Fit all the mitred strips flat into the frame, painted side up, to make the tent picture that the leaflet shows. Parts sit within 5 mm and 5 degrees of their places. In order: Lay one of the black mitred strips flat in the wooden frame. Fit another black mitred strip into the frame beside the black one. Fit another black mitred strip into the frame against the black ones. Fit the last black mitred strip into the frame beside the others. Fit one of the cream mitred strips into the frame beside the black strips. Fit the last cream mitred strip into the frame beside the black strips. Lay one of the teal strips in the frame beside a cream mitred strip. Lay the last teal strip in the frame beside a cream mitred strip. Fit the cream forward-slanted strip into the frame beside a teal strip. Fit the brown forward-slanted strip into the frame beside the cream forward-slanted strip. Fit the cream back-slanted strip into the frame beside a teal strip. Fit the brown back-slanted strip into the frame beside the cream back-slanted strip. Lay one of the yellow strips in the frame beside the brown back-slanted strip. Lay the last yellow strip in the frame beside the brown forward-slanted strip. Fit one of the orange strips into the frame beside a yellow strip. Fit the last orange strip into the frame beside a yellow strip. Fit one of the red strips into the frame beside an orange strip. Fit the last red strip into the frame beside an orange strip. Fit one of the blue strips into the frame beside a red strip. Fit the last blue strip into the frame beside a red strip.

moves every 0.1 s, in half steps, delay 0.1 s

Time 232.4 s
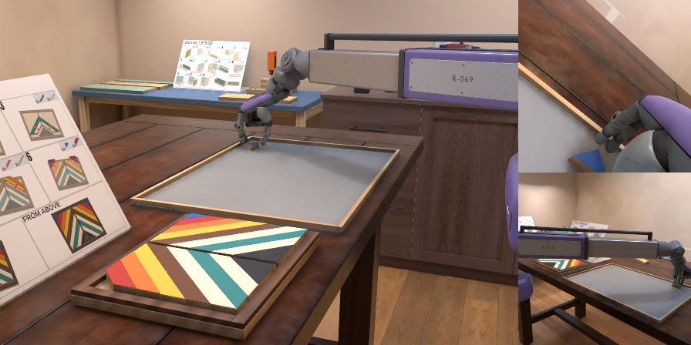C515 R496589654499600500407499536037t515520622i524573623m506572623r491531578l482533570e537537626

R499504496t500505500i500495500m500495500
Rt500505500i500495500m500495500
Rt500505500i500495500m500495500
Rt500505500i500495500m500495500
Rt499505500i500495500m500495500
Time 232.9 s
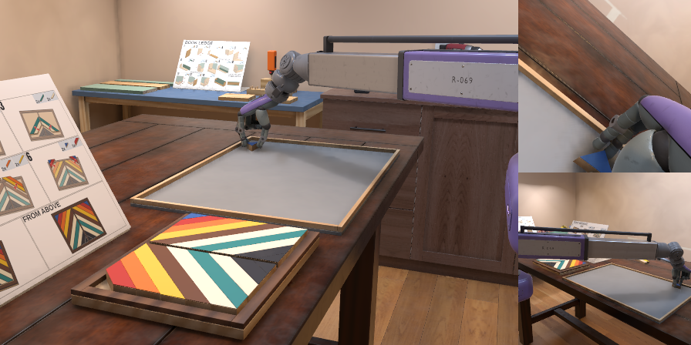C515 R496590653499600500407499536023t516527622i524565623m506565623r491531578l482533570e537539625

R502496499t499505500i500495500m500495500
R502488499t500505500i500495499m500495500
R502480499t500501500i500495499m500499500
R501470497t501506498i499498500m500497499r500500499
R501462497t501512495i499497499m500495497r500499497l501499498
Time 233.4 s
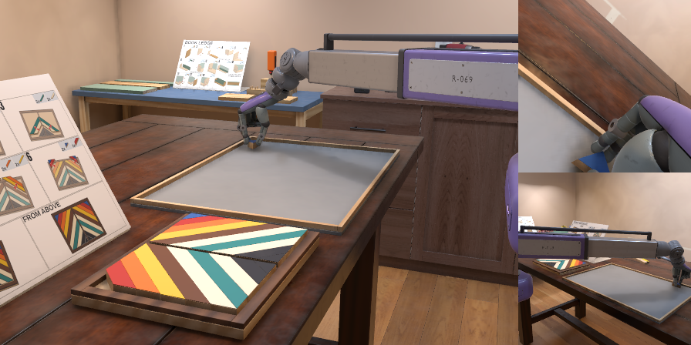C515 R496588653499600500407499536016t515530623i524560622m506560624r491531578l482533570e537537625

R501454497t502516494i499496499m499493497r500499496l501499496
R502454499t501512496m499494497r500499496l502499496
R502466499i499494499r500499496l502499496
Rt500509497r500499496l501500496
Rr500499496l501499496
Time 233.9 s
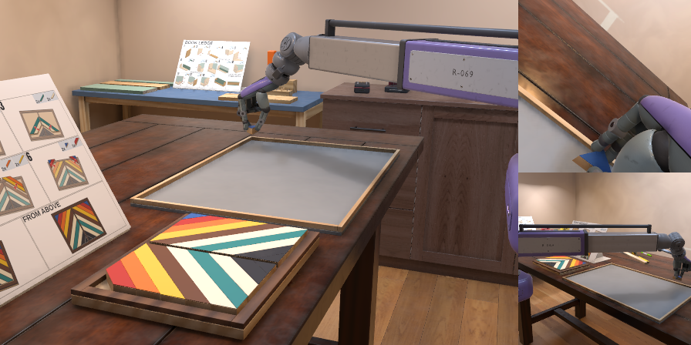C515 R496579653499600500407499536013t515533622i524561623m506560623r492530574l483531565e537529625

Rt500510497r500499496l501499496
Rr500499496l501500496
R500496489500498500500
R496496474500496500500r500499496l500500498
R491498450499494498500r500499496l500500498
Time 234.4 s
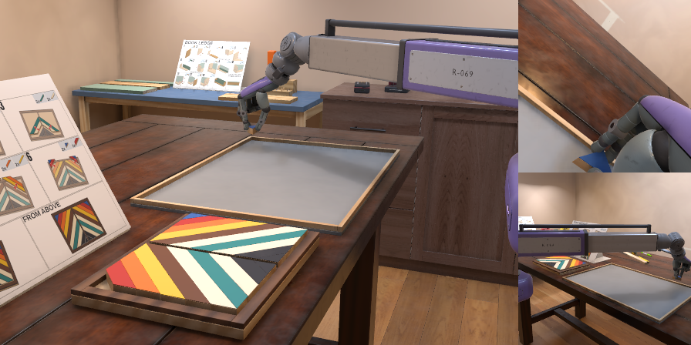C515 R496579652499600500407500536013t515532622i524560622m506560623r492528569l484531559e537529625

R487498428499492498500
R484498403499490496500
R480496383499488496500t501511497r500501497
R477498369498488494500t501513496i498494499m500493498
R476498366498486494500t501514495m500493497
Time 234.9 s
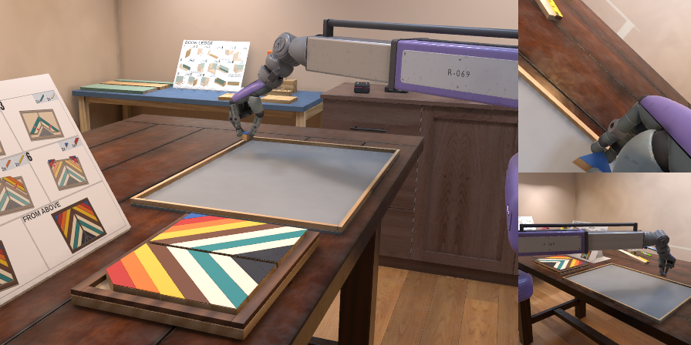C515 R491579630502600499404502528013t515532622i524560622m506560623r492528566l484531557e534528609

R475498364498486494500t501515495i498493498m500492497r500501498
R474498366498486494500i499493498
R474498366498486494500r500500498
R474498366499486496500
R474498366499486496500
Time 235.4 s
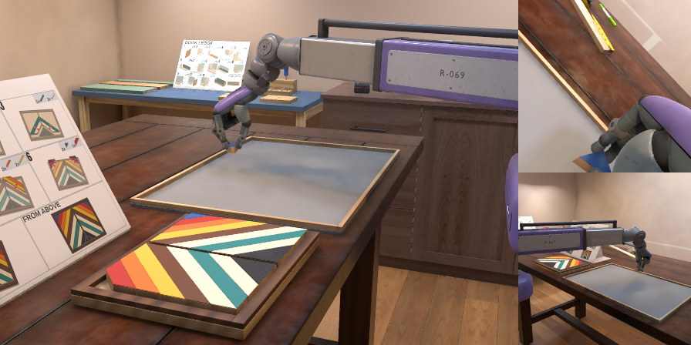C515 R484579596507600499402507517013t515532622i524560622m506560623r492529565l483531557e528527581

R474498366498484494500
R474498366498484494500
R474498366498486494500
R474498366498486494500
R474498366498486494500
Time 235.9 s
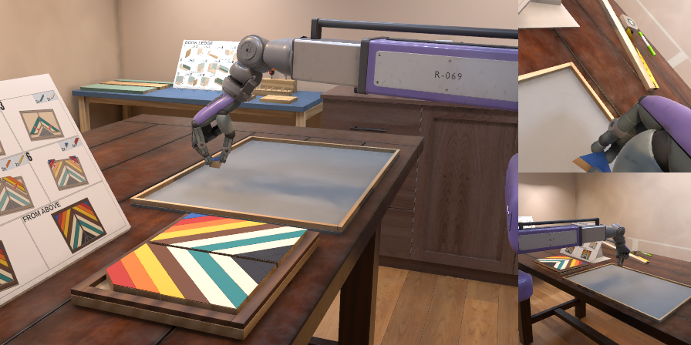C515 R477579562512599500401512504012t515532622i524560622m506560623r492528565l483531556e521526555

R474498366499486496500
R472498367499486496500
R472500367498486494500
R472500367498486494500
R473498369499486496500
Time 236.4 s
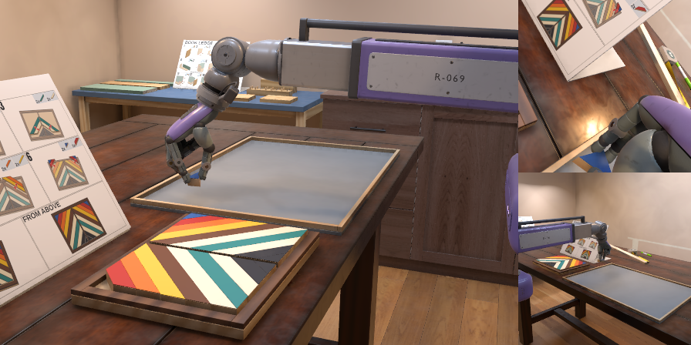C515 R470579529517599502402517492012t515532622i524560622m506560623r492528565l483531556e513526528

R471498365499486496500
R471498365499486496500
R473498369500486496500
R472498367500486496500
R472498367500486494500
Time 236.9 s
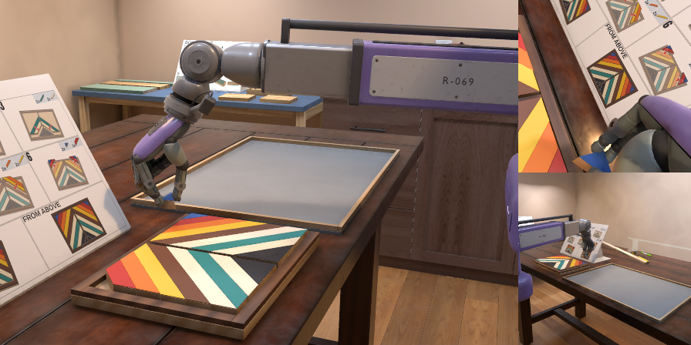C515 R462579495520598505404521480012t515532622i524560622m506560623r492528565l483531556e504525502

R471498370498486494500
R471498370499486496500
R470498368499486496500
R470500368500486496500
R472504378500486496500
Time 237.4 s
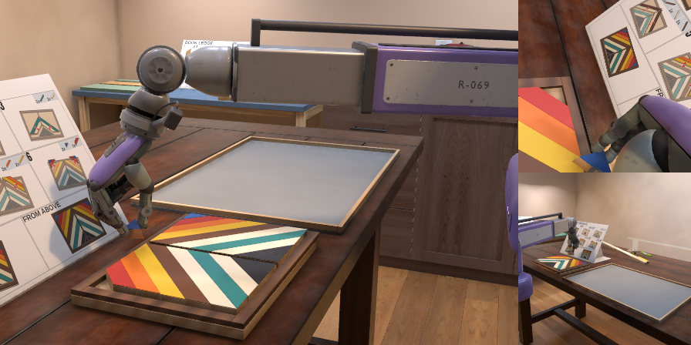C515 R454579462524597508408526469012t515532622i524560622m506560623r492528565l483531556e492524475

R478506393499488498500
R483508418499492498500
R488508440499494498500
R492506462
hold
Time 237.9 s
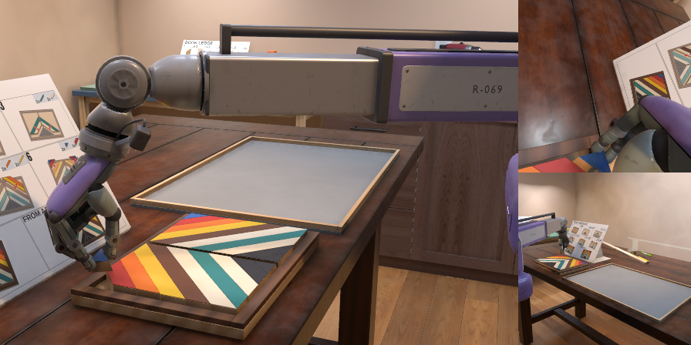C515 R448581439526596511412529462012t515532622i524560622m506560623r492528565l483531556e483526455

R501498497
hold
hold
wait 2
R504498505
hold
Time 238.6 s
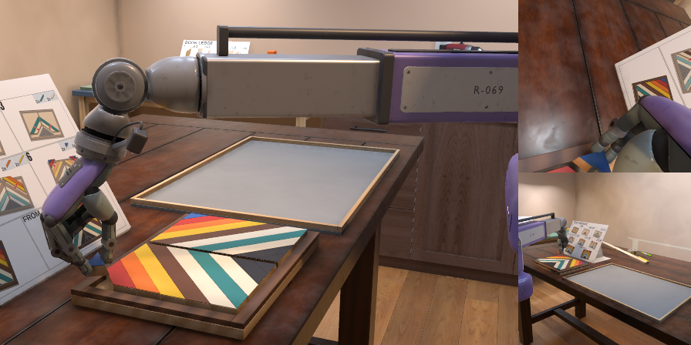C515 R448582438526596511412528462012t515532622i524560622m506560623r492528565l483531556e483526453

hold
hold
R501506502
R501514502t500514495i498492498m500492496
R503514503
R503510503
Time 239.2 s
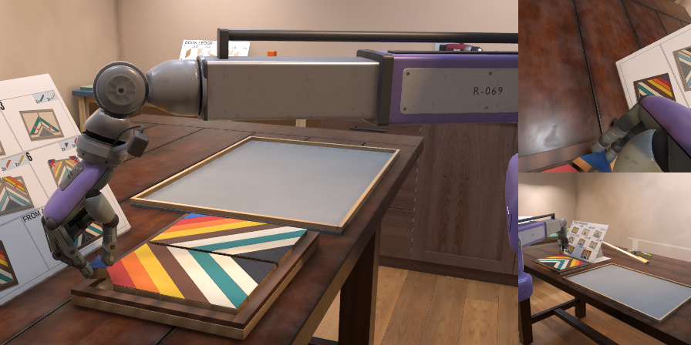C515 R448583439526596511412529462013t515532622i524560622m506560623r492528565l483531556e483527453

R505506502
R503504503
R503504501
R503504501
hold
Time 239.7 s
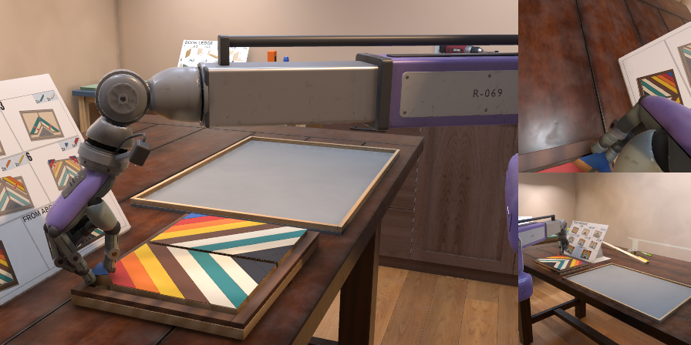C515 R449586439526596511412528462012t514532622i523559622m506559623r492528565l483531556e483529454

hold
hold
Rt501507498i499497499m500496498r500500499
Rt499500500i500499500m500499500r500500501l501500500
Rt500499500i500501500m500501500r499500500l500500499
Rr500500499l499500500
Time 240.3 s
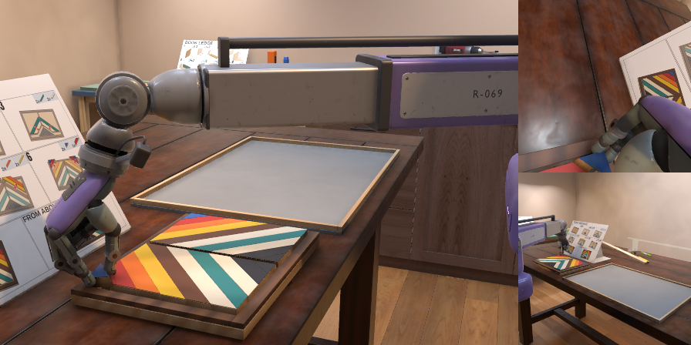C515 R449586439526596511412528462013t514532622i523560622m506560623r492528565l483531556e483530454

Rt500500499i500501500m500501499r500500499l500500501
Rt500499499i500501500m500501499l500500501
Rt500495500i500506501m500505500r500500501
Rt501492500i499508500m500511500r499501505l500499505
Rt501491500i500511500m500512500l500500509
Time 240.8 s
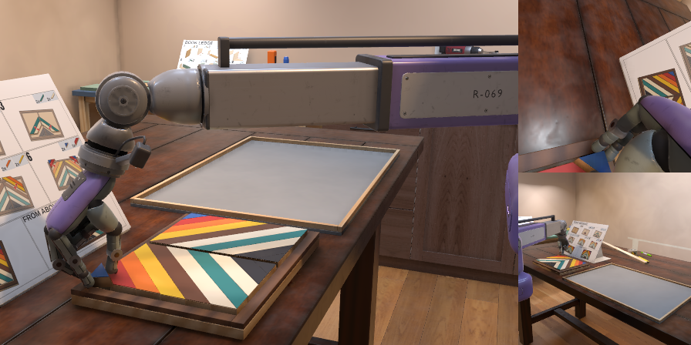C515 R449586439526596511412528462019t514528622i524563623m506563622r492528565l483531556e483530454

Rt501490500i500511500m500512500l500500507
Rt500491500i501515499m501513500r500502507l500502509
Rt500495500i501516499m501512501r500502507l500502507
Ri501515499m501511501
Ri500512499m500509501
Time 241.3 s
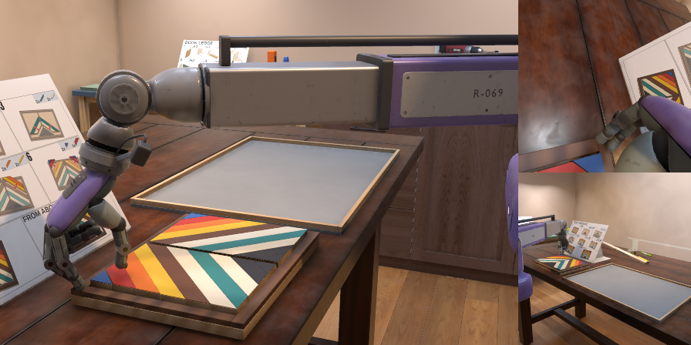C515 R449586439526596511412528462047t515515622i523576623m506578622r492531575l482531567e483529454

R501498502i500505500l500501502
R501490502i500496500m500509501
R501480502i500493501
R501470502m500500501
R510466503m500495500
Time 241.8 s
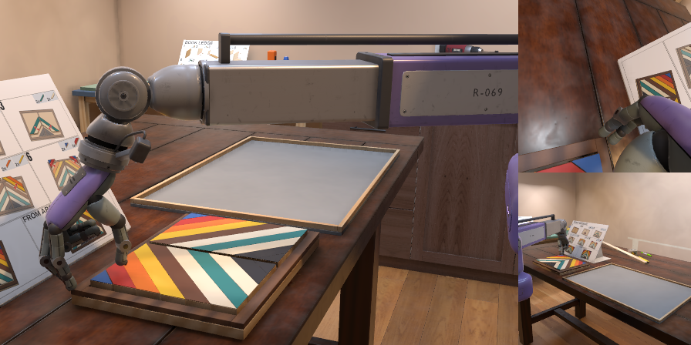C515 R449585439526596511412528462055t515515622i524585622m506586623r492532578l482532570e483528454

R522468507m500494500
R540468510
R557458514m500498500
R574448519m500499500
R590440523
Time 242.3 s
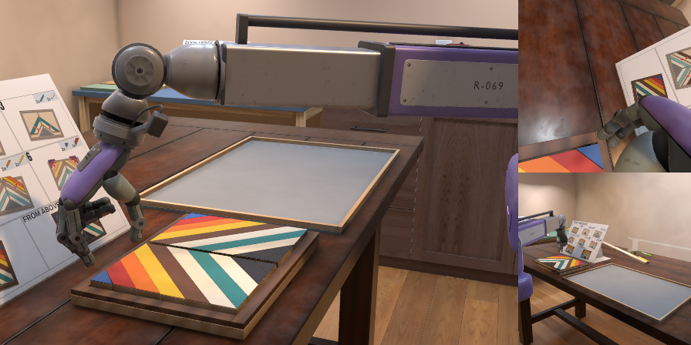C515 R455576440526596511412528462050t515515622i524580623m506581623r492532578l482532570e490521455

R603440527
R607448527
R600460525
R585472521
R567484517
